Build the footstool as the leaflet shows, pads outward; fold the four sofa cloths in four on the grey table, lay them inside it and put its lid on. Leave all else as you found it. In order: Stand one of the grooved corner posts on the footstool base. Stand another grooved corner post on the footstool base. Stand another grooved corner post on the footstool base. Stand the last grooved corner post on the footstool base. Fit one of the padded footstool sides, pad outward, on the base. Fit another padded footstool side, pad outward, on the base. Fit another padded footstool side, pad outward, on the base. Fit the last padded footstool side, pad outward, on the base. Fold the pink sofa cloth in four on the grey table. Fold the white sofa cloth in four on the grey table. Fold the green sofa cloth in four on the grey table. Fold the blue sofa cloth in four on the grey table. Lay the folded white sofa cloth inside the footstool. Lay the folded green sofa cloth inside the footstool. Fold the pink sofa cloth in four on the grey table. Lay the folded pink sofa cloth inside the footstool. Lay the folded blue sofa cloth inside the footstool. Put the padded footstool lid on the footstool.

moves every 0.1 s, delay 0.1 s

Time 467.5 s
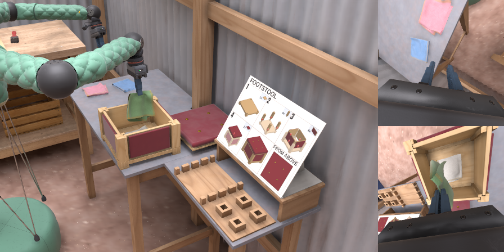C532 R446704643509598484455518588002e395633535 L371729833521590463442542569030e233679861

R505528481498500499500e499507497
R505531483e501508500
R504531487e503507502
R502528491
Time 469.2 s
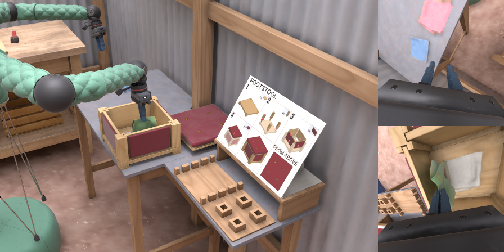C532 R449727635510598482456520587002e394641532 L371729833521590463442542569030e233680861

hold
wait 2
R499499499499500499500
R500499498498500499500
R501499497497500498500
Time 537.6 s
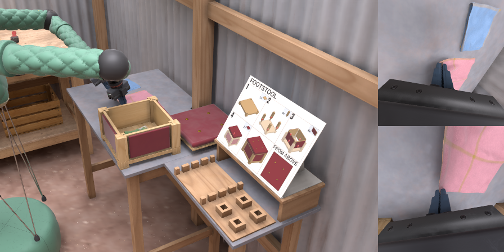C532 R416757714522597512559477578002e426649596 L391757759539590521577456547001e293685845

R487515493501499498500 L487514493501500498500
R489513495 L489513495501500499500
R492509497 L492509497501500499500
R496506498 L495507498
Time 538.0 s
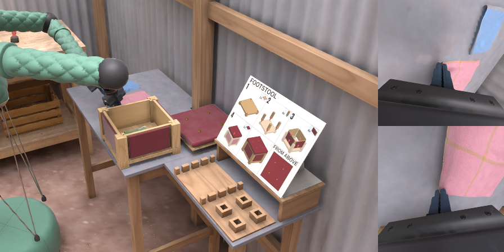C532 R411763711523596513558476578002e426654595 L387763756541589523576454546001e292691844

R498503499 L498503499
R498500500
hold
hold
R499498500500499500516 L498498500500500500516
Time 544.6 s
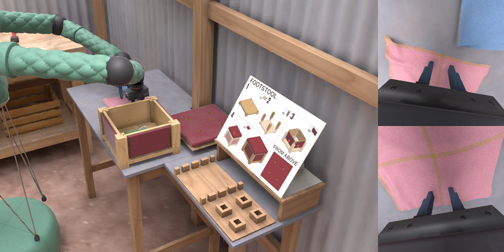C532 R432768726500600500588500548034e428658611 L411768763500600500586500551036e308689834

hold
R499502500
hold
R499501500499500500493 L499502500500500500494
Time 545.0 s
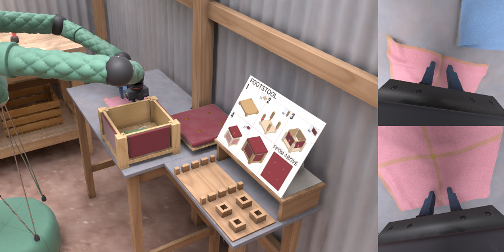C532 R432768726500600500588500548030e428658611 L411768763500600500586500551029e309689834

hold
hold
L498501500
R499501500500500500494 L498501500500500500494
hold
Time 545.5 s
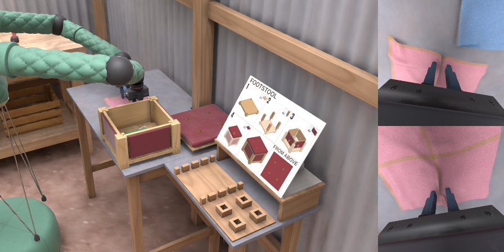C532 R432768726500600500588500548017e428658612 L411768763500600500586500551017e309689834

hold
hold
R499501499500500500494 L499501500500500500494
hold
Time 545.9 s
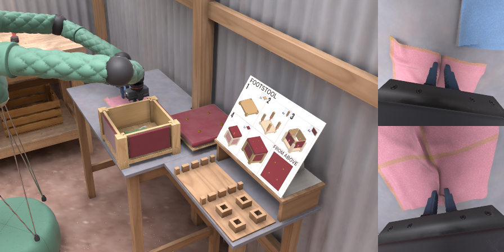C532 R432768726500600500588500548011e428658611 L411768763500600500586500551011e309689834

hold
hold
R498501500500500500496 L499502501500500500496
hold
L498501500
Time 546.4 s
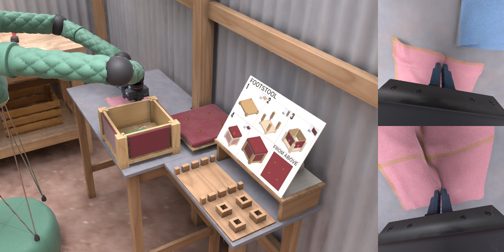C532 R432768726500600500588500548005e428658611 L411768763500600500586500551005e309689834

R499502500
R499502499499500500495 L499501500500500500495
R499501499 L499502500
hold
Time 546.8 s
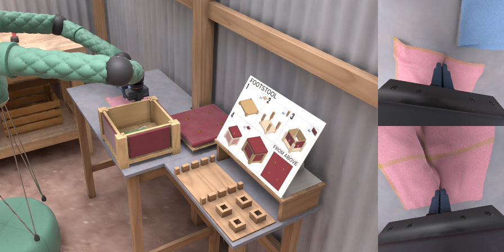C532 R432768726500600500588500548002e428658612 L411768763500600500586500551001e309689834

hold
L499501501
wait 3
R498498499 L498498500499500501500
R498495499499500502500 L497494500
R497489499498499503500 L497488499498499503500
R496483498497499505500 L496483498497499505500
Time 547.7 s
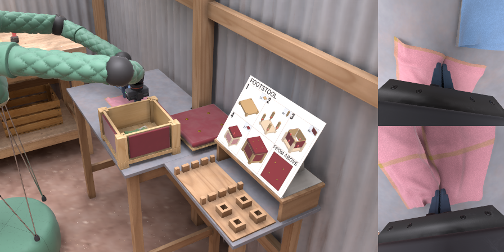C532 R432767726498600499587502548002e428658611 L410767763498600499586502551001e309689834

R494480498496499506500 L494480497496500506500
R493479497496500508500 L493479497495500507500
R492479497496500508500 L493479497495500508500
R493480497495500508500 L493480497495500509500
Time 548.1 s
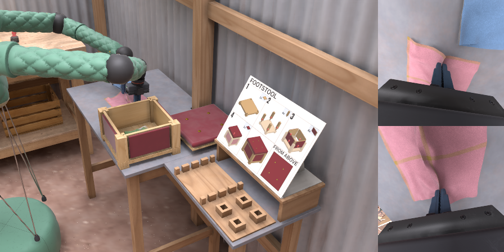C532 R430759725489599494586513549002e428655611 L409759762489599493585513551001e310686834

R493480497495500508500 L493480497495500509500
R492479497495500509500 L492480496495500509500
R491479496495500509500 L491479495495500508500
R490478495495500509500 L491478495495500508500
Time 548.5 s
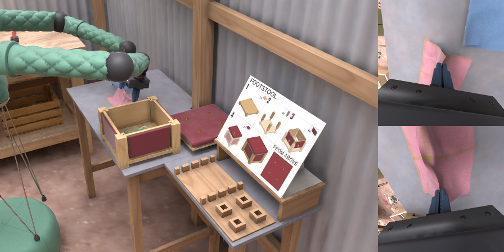C532 R427751723476596487584527548002e428653612 L406751760476596486582528550001e311684834

R489478495495500508500e501496511 L490478495495500508500
R489478495495500508500 L489478495495500509500
R490481496495500507500 L490481496496500508500
R492484496496500506500 L492484496497500506500
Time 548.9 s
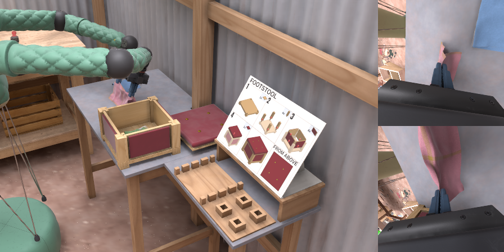C532 R423742721465592480580540545002e428650612 L402742758465591479578541547001e312682834

R494487497497500505500 L494488497498500504500
R495490498498500503500 L495491498498500503500
L496495499
R498498500
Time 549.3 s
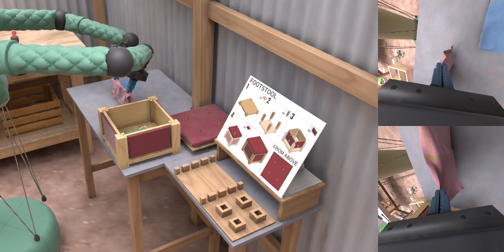C532 R421738720460589477577546544002e428649612 L400738757460589476576547546001e312682834

L499498500
R499499500500500501500
hold
hold
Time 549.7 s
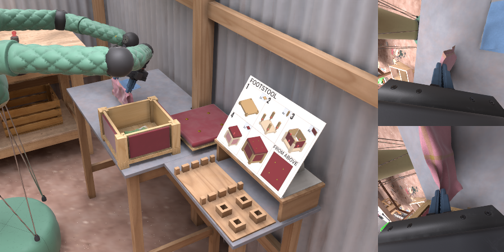C532 R421738720459588477577547544002e428649612 L400738757460588476576547546001e313682834

L498499500
R498498500
hold
hold
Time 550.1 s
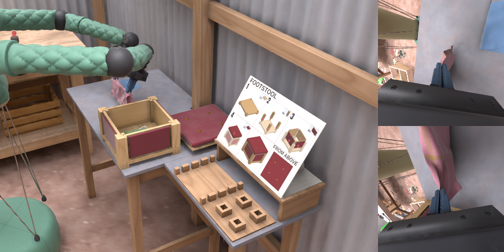C532 R421738720459588477577547544002e428649612 L400738757460589476576547546001e313682834

hold
hold
hold
hold
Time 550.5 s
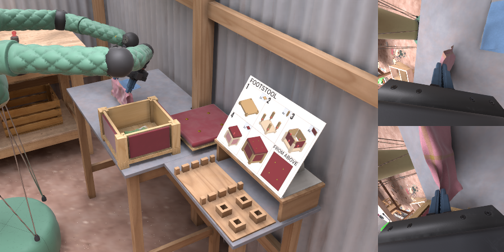C532 R421738720459588477577547544002e428649612 L400738757460588476576547546001e313682834

hold
hold
hold
hold
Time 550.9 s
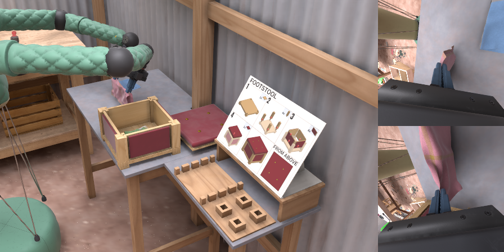C532 R421738720459588477577547544002e428649612 L400738757460588476576547546001e313682834

hold
R500498501500500499500 L500498501
R502498502501499497500 L502498502501500498500
R504497503502499496500 L504497504502500496500
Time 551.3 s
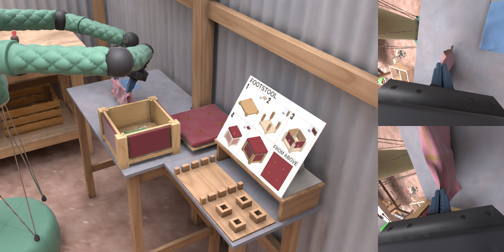C532 R422738720461589477577545544002e428649612 L401738757461589477576546546001e313682834

R506496504503499495500 L505497505503501495500
R508496505504498494500 L507496506504501493500
R509496506505498492500 L509496506505500492500
R510495506505498492500 L510496507505500492500
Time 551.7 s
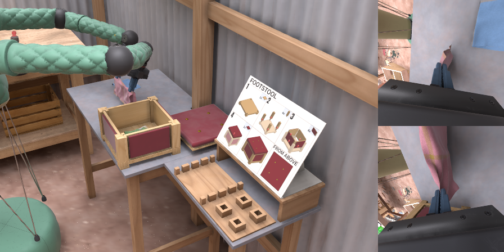C532 R426737722469593482580536548002e428647611 L404737760469593482580536548001e312679835

R510495506505498492500 L510496507504500492500
R510496506505498492500 L510496507504500491500
R510496506505498492500 L510495507505500491500
R510495506505498492500 L510495507505500491500
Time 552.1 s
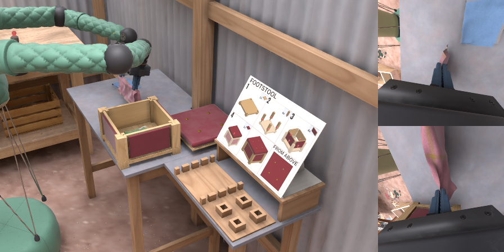C532 R431736725481597488582523553002e428645610 L409736762481598489584522550001e312676836

R510495506505498492500 L510495507505500492500
R510495507505498491500 L509496507505500492500
R511496507505498491500 L510497507505500492500
R511497507505499492500 L510498508504500491500
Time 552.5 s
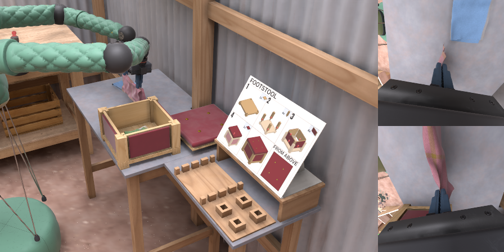C532 R436734727493600495582509557002e428643609 L414735765492600496586509551001e312674836

R510498507505499492500 L510498507504500491500
R510498507505499492500e501501506 L510499507505500492500
R510499507505500491500e500500505 L511500507505500492500
R510500507505500491500e501502505 L511500507505500491500e502501499
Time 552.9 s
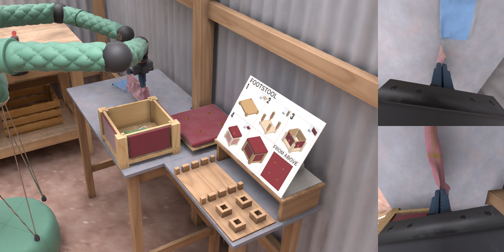C532 R441734730505600502582495557002e428642608 L419734768504600503586495551001e311672837

R510501507505500492500e501507506 L510501507505500491500
R512497508505500492500e501504506 L511497507505500491500
R511501507505500491500e501506507 L510502506504500492500
R510501507505500491500e501507507 L510501507504500492500
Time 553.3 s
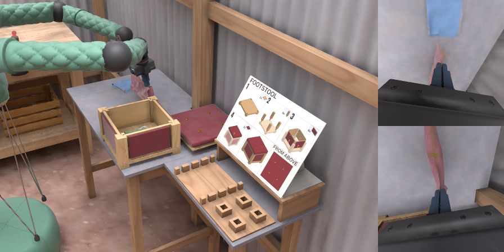C532 R446735733517598509580481557002e428642607 L424736771516598509584481550001e311672838

R511499507505500491500e501505507 L511498508505500491500
R510500506505500492500e501506507 L510500507505500491500
R510499507505500492500 L511500506505500491500
R509498507504500492500 L509499506504500493500
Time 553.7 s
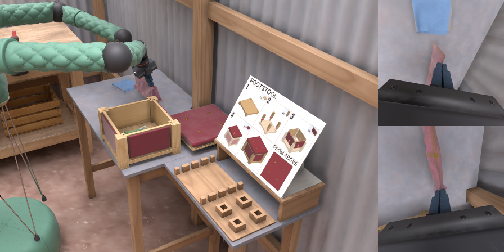C532 R451735736528595516577468555002e428643607 L429736774529594516581467548001e310672838

R507499505504500493500 L507499505503500494500
R505499504503500495500 L505499504503500495500
R503498503502500497500 L503499502502500497500
L501498501501500498500
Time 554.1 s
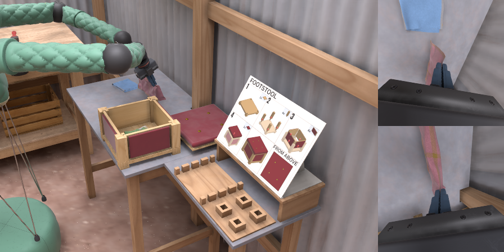C532 R454736738535592520575460553002e428644607 L432736776535592520579460547001e310672838

hold
hold
hold
hold
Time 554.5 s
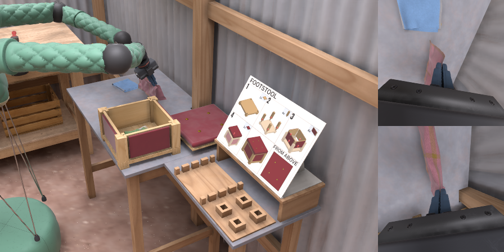C532 R454736738535591520575460553002e428644607 L432736776535591520578459547001e310672838

hold
R498501499 L497501500
R497503498499500501500 L496503499500500499500
R495506498498499502500 L495506498501500498500
R493508497498499502500 L493507497502500497500
R489509495498498501500 L489507496502500497500
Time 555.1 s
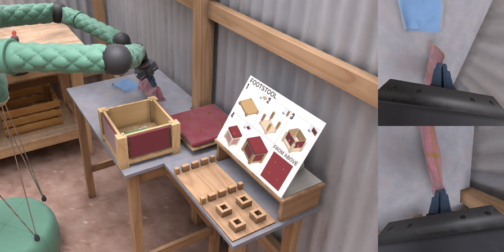C532 R453738737533592519575462554002e428645607 L431738775537590521578457546001e309674838

R486507493e500504504 L486506494501500497500
R484505491499498500500 L484505492e497508501
R483503490499497499500 L483504492501500499500
R484500491499497499500 L483500491
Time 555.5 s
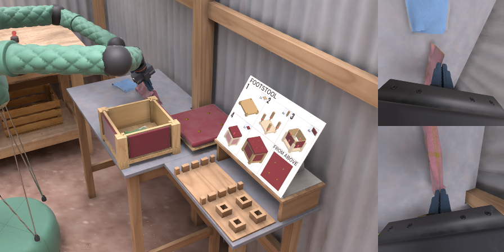C532 R448741734532593518573463557002e427644605 L426741772540589523576454546001e306675840

R482506490499498499500 L482506490
R484506492499498499500 L484506491
R484507492499497499500 L484507491
R484508492 L484508492
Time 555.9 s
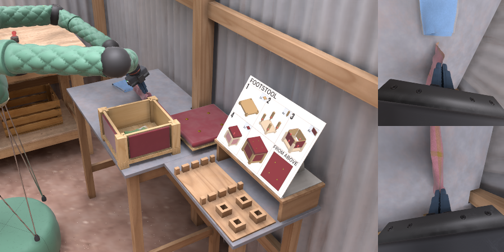C532 R441744730533593518571463560002e427646602 L419744768540589523576454545001e304678841

R483509492499498500500 L484508492
R484509492499497500500 L484510492
R485510492 L485511493
R487511493499498499500e501507503 L486511493500500499500
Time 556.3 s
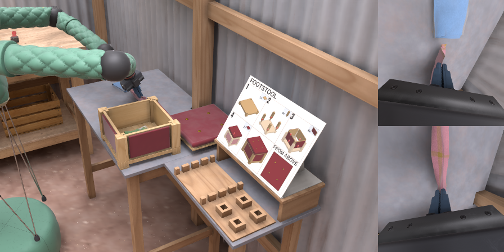C532 R435748727533593518568463563002e427649600 L413748765540589523576454545001e302681841

R487512494e502506505 L487512493
R487513494e501508504 L487513493e500509497
R488513493500498500500e500511501 L487513493
R488512494e499519499 L488513494
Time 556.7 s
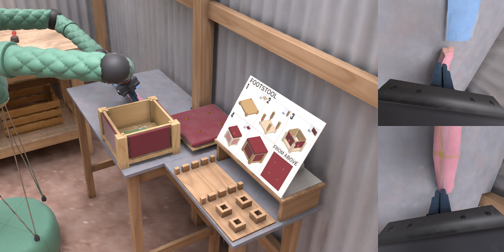C532 R430754724533593518567463565002e427651599 L407754762541588523576453545001e301684841

R487514494499499500500e498529497 L488514494
R488513494499499499500e498525498 L489512494
R489514494e499518500 L488514494
R490512495e500511503 L489513495
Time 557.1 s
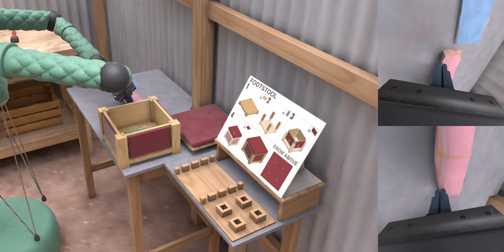C532 R425761721533593518565464566002e426660596 L403760759541588523576453545001e300688840

R491509496500499500500e500508502 L491509496
R493506497e500506502 L493506497
R495504497e500505504 L495504498
R497501499 L497501499
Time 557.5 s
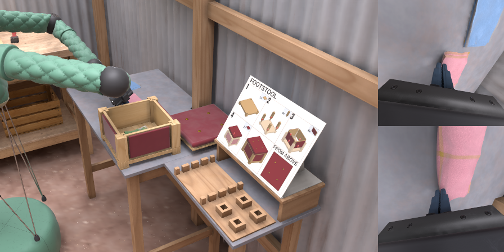C532 R422765719533593519565464567002e425662596 L400765758541588523576453545001e299690840

hold
hold
hold
R499498500500500500516 L499499500500500500516
hold
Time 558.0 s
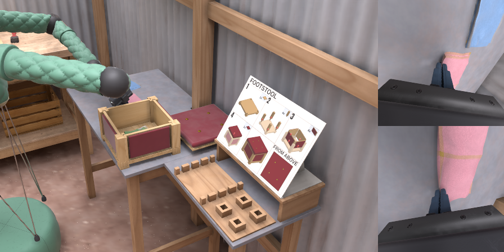C532 R422765719533593519565464567002e425662596 L400765757541588523576453545001e299690840

hold
hold
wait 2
R498497500 L498497500
R497495500 L497494499
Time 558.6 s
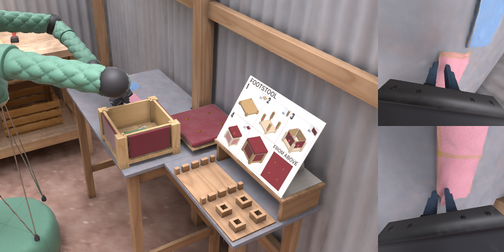C532 R422765719533593519565464567018e425662596 L399765757541588523576453545017e299690840

R496491499 L496491499
R495487498 L494488498
R494484498 L493485497
R494481498e501490500 L493481496
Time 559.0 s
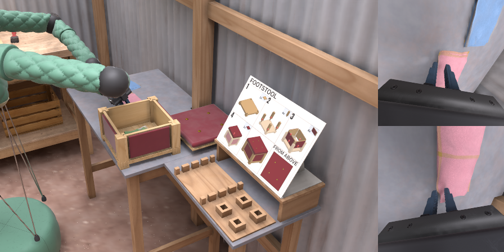C532 R420761718533593519565464567018e425660594 L398761756541588523576453545017e298689841

R495484498 L494484498
R497491499 L496491499
hold
hold
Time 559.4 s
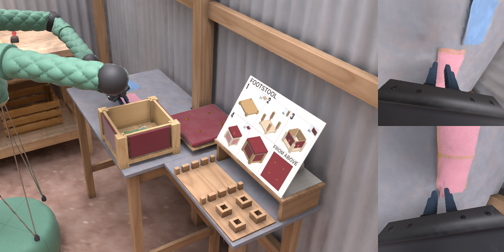C532 R419757718533593519565464567018e425658593 L396757756541588523576453545017e298687841

hold
R498495499499499500500 L499498500499499500503
R497491498498498500503 L499497499498497501505
R497486498498497501500 L499495499497495502500
